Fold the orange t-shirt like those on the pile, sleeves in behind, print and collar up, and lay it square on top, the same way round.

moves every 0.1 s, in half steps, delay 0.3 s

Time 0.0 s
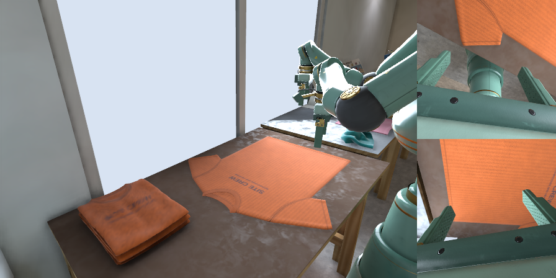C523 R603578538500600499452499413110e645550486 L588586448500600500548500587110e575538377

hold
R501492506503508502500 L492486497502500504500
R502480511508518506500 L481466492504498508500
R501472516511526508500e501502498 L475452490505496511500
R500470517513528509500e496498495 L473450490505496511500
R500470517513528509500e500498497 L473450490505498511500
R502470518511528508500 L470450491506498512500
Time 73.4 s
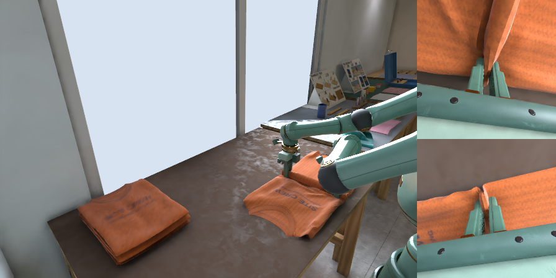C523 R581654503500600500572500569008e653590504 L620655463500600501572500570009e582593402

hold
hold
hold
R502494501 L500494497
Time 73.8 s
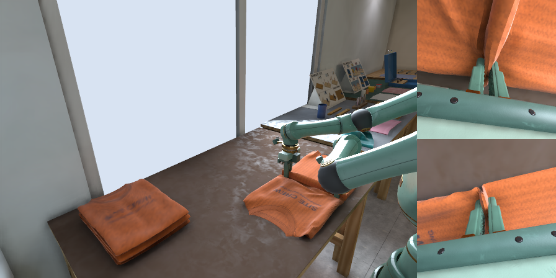C523 R581654503499600500572501569008e653590504 L620655463500600500572500569009e582593403

R502480501 L500482497
R500472500 L501472498
R500470500 L503468500
R502470501 L501470498
R500468500 L500468500e492490504
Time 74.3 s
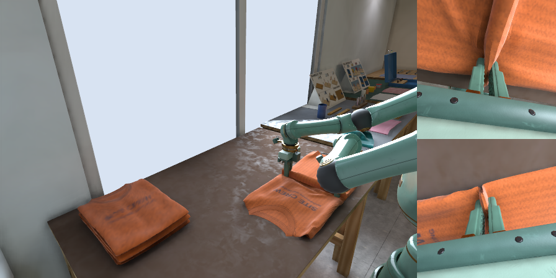C523 R581653504499600500572500569008e654590505 L620653463500600500572500569009e581592403

R500466500 L500464500
R500462500 L501462498
R501458498 L501460498
R503458500 L503458500
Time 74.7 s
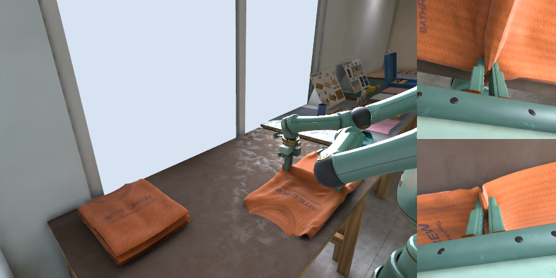C523 R581647504499600500572500569008e654588507 L620647463500600500572500569009e579589404

R502458501 L502458501
R500458500 L500458500
R498458499 L501460498
R500460497 L501460498
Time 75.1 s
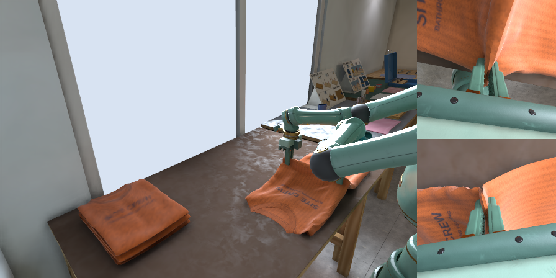C523 R581637504499600500572500569008e654585509 L620637463500600500572500570009e576584406

R501458498 L502458501
R503458500 L502458501e494474508
R502458501 L501458498
R500460500 L501460498
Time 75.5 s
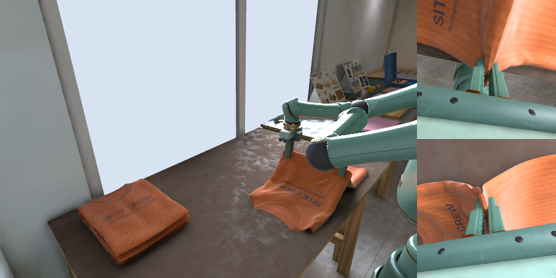C523 R581628504499600500572500569008e653582512 L620629463500600500572500569009e573577408

R500458497 L501458498
R501458498 L503458500
R500458500 L503458500
R501458498 L500458500
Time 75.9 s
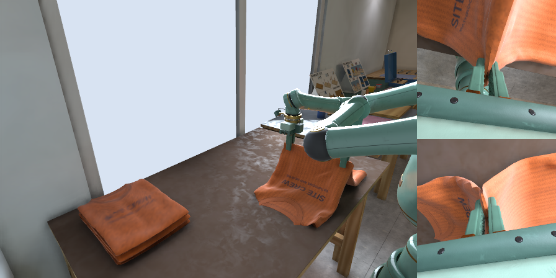C523 R581619504499600500572500569008e652577514 L620620463499600500572500570009e572570410

R501458498 L500458500e497472505
R500458500 L501460498
R500458500 L501458498
R501462498 L501462498
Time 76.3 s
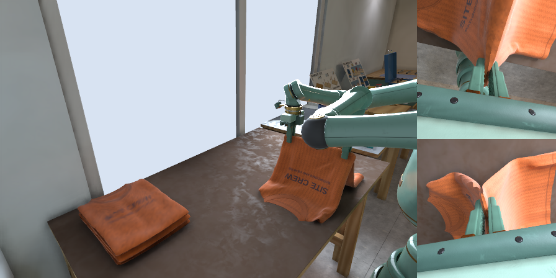C523 R581611504500600500572500569008e651571516 L620612463500600500572500569009e570562412

R501476498 L500476500
hold
R500498500
hold
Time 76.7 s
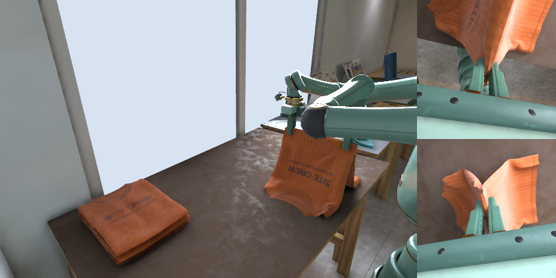C523 R581602504500600500572500569008e650565517 L620602463500600500572500569009e570555412

hold
hold
hold
R501498498
hold
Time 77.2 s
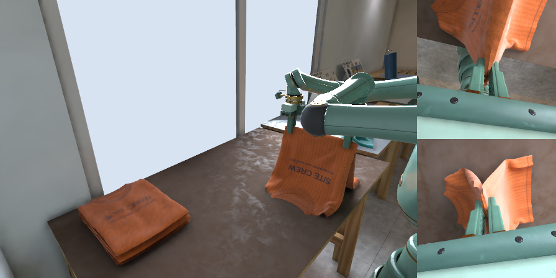C523 R581601504500600500572500569008e650564518 L620601463500600500572500569009e569554413

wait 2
L501498498
R500488500 L501488498
R501468498 L503468500
R501456498e493474503 L503456500e499468504
R501454498 L501454498e500468503
R501456498 L501456498
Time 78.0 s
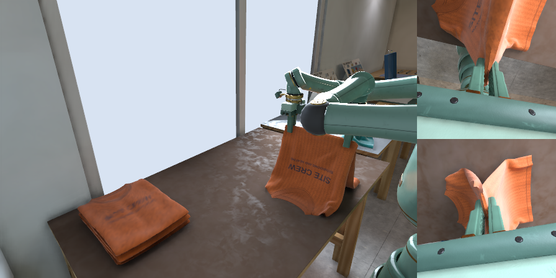C523 R581599504500600500572500569008e650564518 L620599463500600500572500569009e569553413

R500454500 L500456500
R500456500 L503458500
R501460498e498458506 L501460498
R501462498e499458504 L500460500
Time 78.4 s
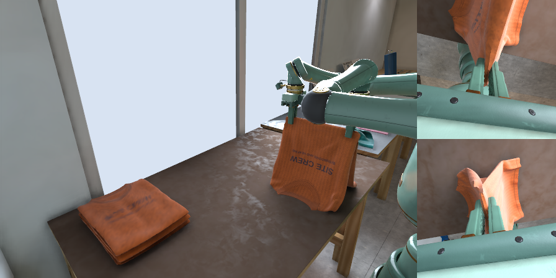C523 R581589504500600500572500569008e649557518 L620589463500600500572500570009e569546413

R500462500 L500462500
R501464498 L503464500
R501468498 L501468498
R500468500 L500468500e503482500
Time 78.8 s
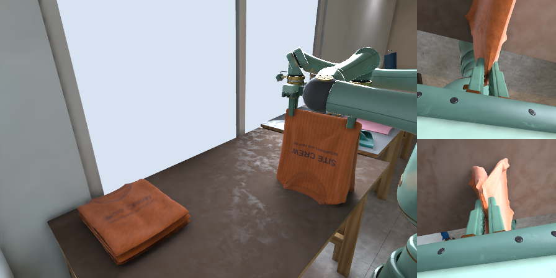C523 R581580504500600500572500569008e649549519 L620581463500600500572500570009e570538413

R500470500 L501472498
R501472498 L503474500
R501474498 L501476498
R503478500e504472501 L501478498
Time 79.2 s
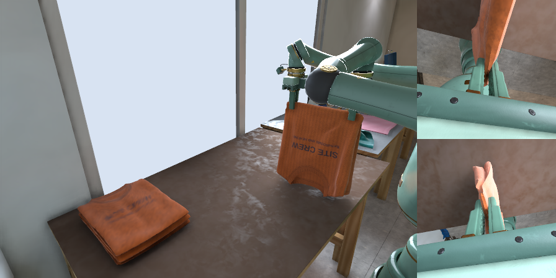C523 R581574504500600500572500570008e648543519 L620574463500600500572500570009e570532413

R502480501498502499500 L497480498500502500500
R499480504497506500500 L494480498500506500500
R499482504499508502500 L491482496500508500500
R500482507499510502500 L485482494500510500500
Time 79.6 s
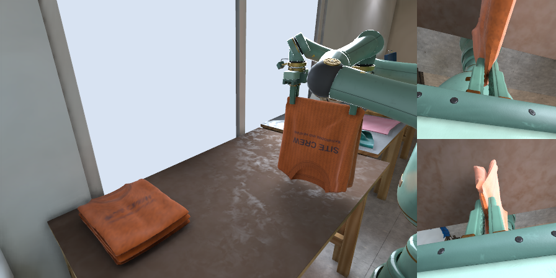C523 R581569504500600500572500569008e648538519 L620569463500600500572500569009e571528412

R500482510499512502500 L480482493499512502500
R500484510499514502500 L479484492499514502500
R502486511499516502500 L476486493499516502500
R501486513499518502500 L473486493498516503500
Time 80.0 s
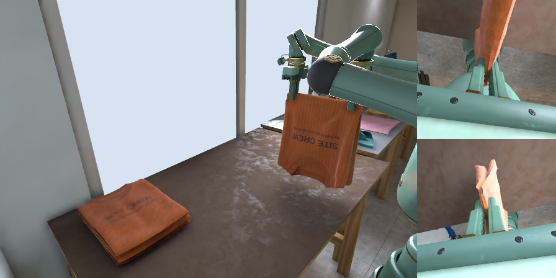C523 R581565505499600499576501565008e649534518 L618566463500600500576500565009e570526410

R501486513500518503500 L471488492498518503500e491504489
R502488511500518503500 L470488491498520503500e491504486
R502488511499520502500 L469488492498520503500e491492481
R502488511499520502500 L470490493498518503500e492486480
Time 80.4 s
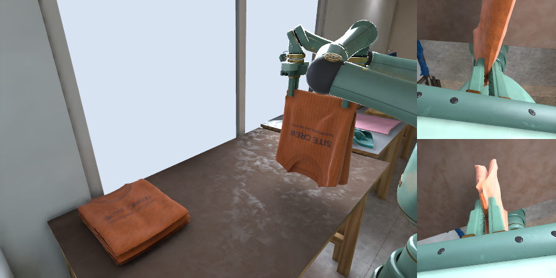C523 R581562508498600498584503554008e650532519 L612562461498600499584503555009e569525408

R503490510498518503500 L470490493500518503500e492488480
R503492510498518503500 L470492493499518504500e494486481
R501492508499518504500 L469492495498518503500e497482483
R503492507499518504500 L469492495499518504500e496486482
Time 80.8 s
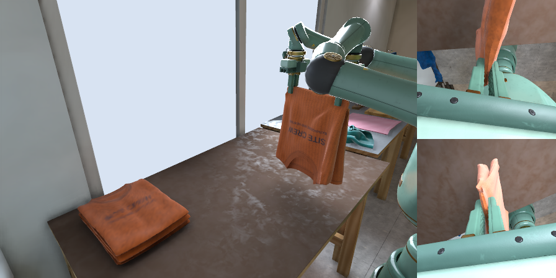C523 R581560511496600498591504542008e651529519 L605560459496600498591505542009e567524404

R504494505498520506500 L467494494498520506500e496490485
R503492507498520506500 L464492496497520508500e496490485
R504494505498520506500 L465492497499520509500e498488486
R504494505499522509500 L462494498499522509500e496492485
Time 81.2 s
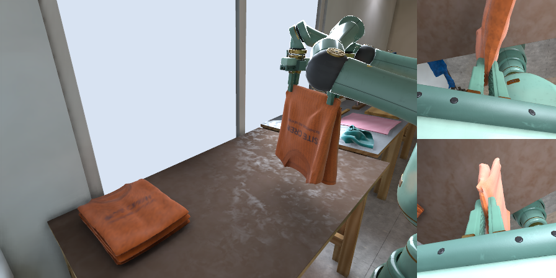C523 R581558512493600498596508529008e653529521 L598559459493600498595508529009e565521400

R502494504499522509500 L461494496499522509500e494496484
R502494504499522509500 L460492498500522510500e495498487
R503494502499522509500 L458494500500522510500e496494485
R503494500500522510500 L460496501500522510500e496494485
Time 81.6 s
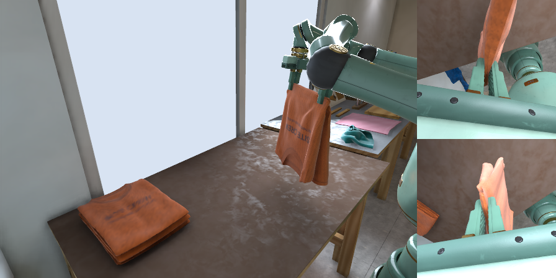C523 R582557514486599498598514513008e656529524 L589558458487599498598513513009e565519397

R503494500500522510500 L460494501500522510500e493502485
R501494498500522510500 L460494501502522511500
R501496498500520510500e513506509 L460496501502520511500
R500496497502520511500 L460496501501520513500
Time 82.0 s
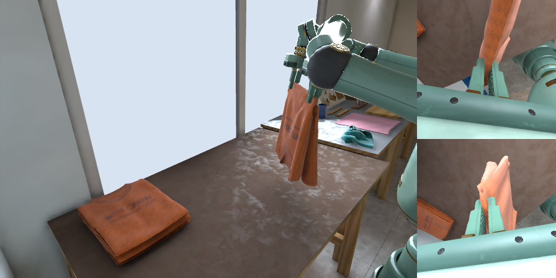C523 R582556514480598501598520496007e660529526 L580557458480598500598520496009e563518393

R498496496502520511500 L460496504502520511500e492510487
R499496494502518511500 L463496503502518511500e492512487
R499496494502518511500 L463496503503518512500e491518491
R497496493503518510500 L463496503503518512500
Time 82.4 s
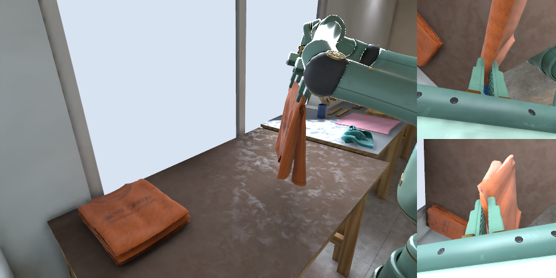C523 R582556514472596506594528481007e662529528 L571556459472596505594528481009e561522391

R497496493503518510500 L463496503505518511500
R496496492505518511500 L463498503505518511500
R495496494505516511500 L465496504503516512500
R494496491505516511500 L465496504503516512500
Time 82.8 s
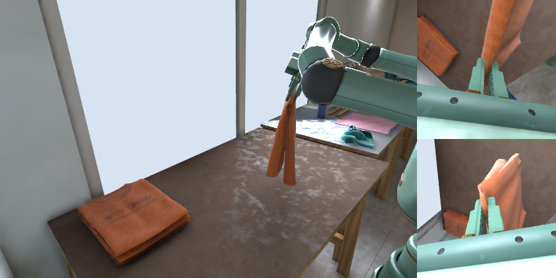C523 R581555513467594511589535471007e664529529 L564555460466594511589535471009e559525389

R494496491503516512500 L465496504506516512500
R493496490506516512500 L465498504506516512500
R493498490506516512500 L465498504506516512500
R493498490506516512500 L467498505508516513500e495552497
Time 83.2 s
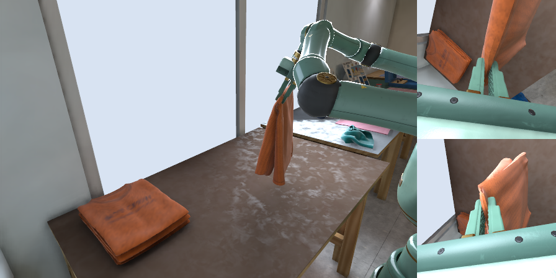C523 R580555511461590519580544460007e664528529 L555555461461590519580544460009e557532387

R491496489507516510500 L467496505508516513500
R489496487509516511500 L467498505509516511500
R489496487509514511500 L465498504509514511500
R489498487509514511500 L467498505508514513500
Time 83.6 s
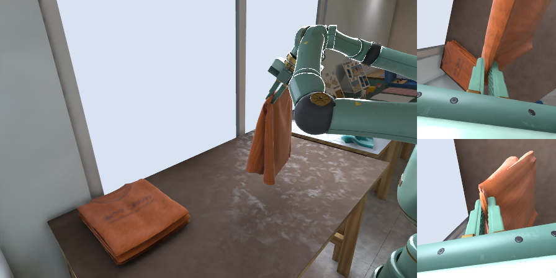C523 R578555509456585529571552453007e664527528 L547555462456585529571552453008e556541385

R489498487509514511500 L468498507508514513500
R493498490507510510500 L476498502507512510500
R497498493504506505500 L488498499
hold
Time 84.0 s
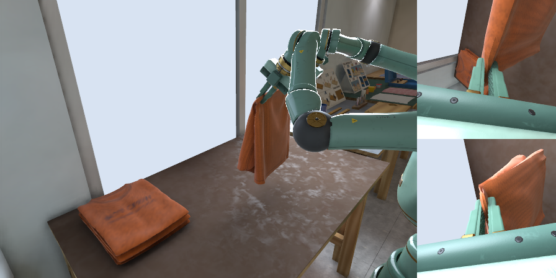C523 R575554507453579539561561449007e660525526 L539554464453579539561561449008e556551384

L502498501502500501500
hold
hold
hold
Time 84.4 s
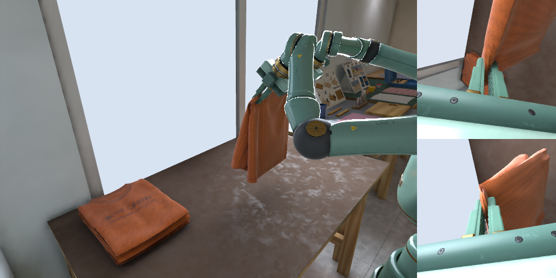C523 R574554506452576543557564449007e659524524 L537554464452577543557564448008e556555383

hold
hold
hold
hold
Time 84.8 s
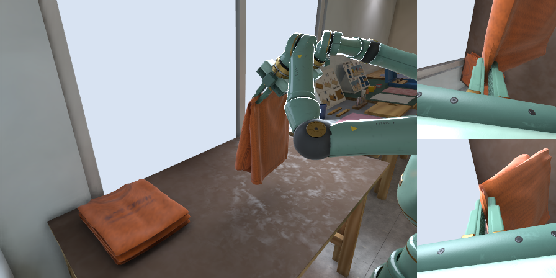C523 R574554506452577543557564449007e659524524 L536555464452577543557564449008e556556383

hold
hold
hold
hold
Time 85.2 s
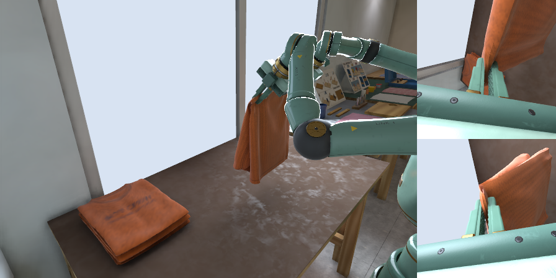C523 R574554506452577543557564449007e659524524 L536555464452577543557564449008e556556383

hold
hold
hold
hold
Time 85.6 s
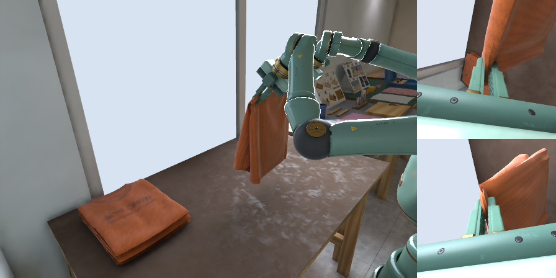C523 R574554506452577543557564449007e659524524 L536555464452577543557564449008e556556383

hold
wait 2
B501504500
B504511500
B507518499
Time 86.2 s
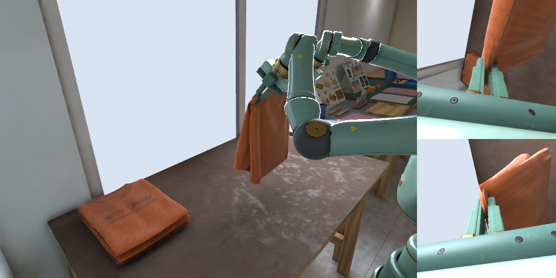C523 R574554506452577543557564449007e659524524 L536555464452577543557564449008e556556383

B509525498
B512533498
B515539498
B517545497
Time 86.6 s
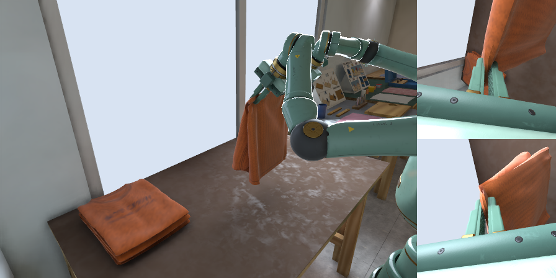C523 R571554504452576543557564449007e655524522 L533554462452577543557564449008e552556381

B519551497
B521555497
B523559497
B524562496
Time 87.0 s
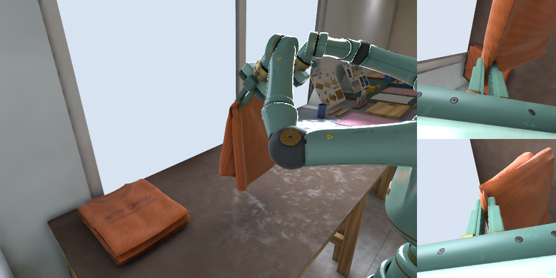C523 R557554495452577543556564448007e641524512 L518554453452577543556564448008e537556372

B524564496
B524565496
B525566496
B525565497
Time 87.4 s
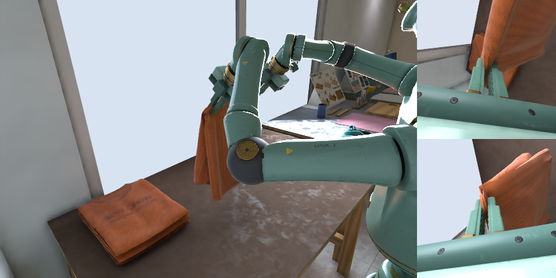C523 R537554483453577544556564448007e619524498 L499554442453577544556564448008e514556359

B524563497
L503498500 B523561496
B522557496
B520553497
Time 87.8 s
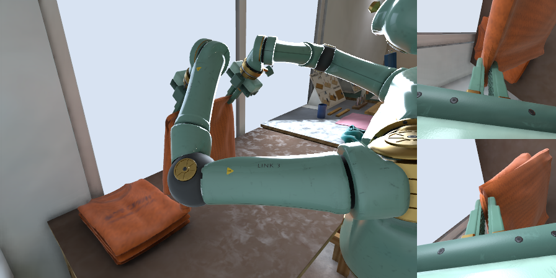C523 R509554466453577544555564447007e595524482 L470555425454577544555564447008e488556344

B518548498
B516542498
B513536498
B511529498
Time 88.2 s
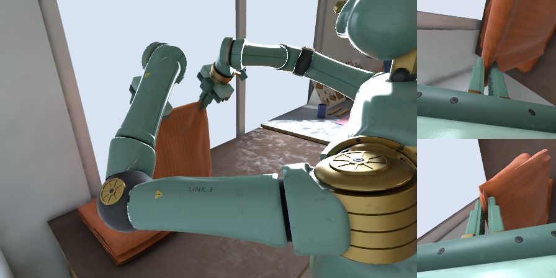C523 R487554453454577545555564446007e573524468 L448555413454577545555564446008e464556331

B508521498
B505514499
B503507500
hold
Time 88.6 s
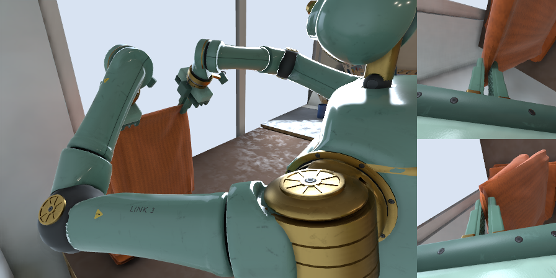C523 R473554445454577545554564446007e559524460 L434555405454577545554564446008e450556323

hold
hold
hold
hold
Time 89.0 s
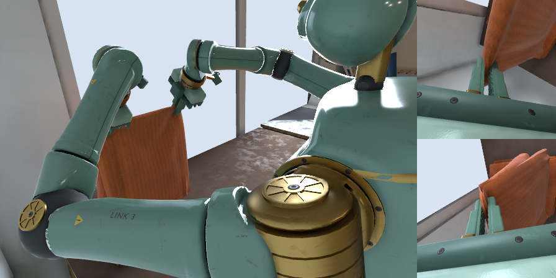C523 R470554443454577545554564446007e555524457 L430555403454577545554564446008e446556321

hold
hold
hold
hold
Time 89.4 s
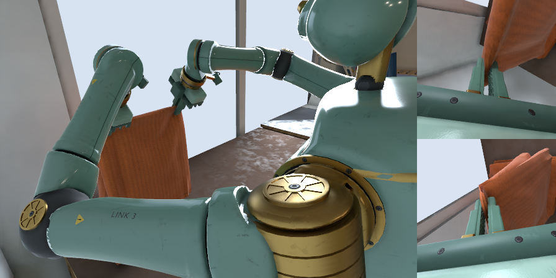C523 R470554443454577545554564446007e555524458 L430554403454577545554564446008e446556321

hold
hold
hold
hold
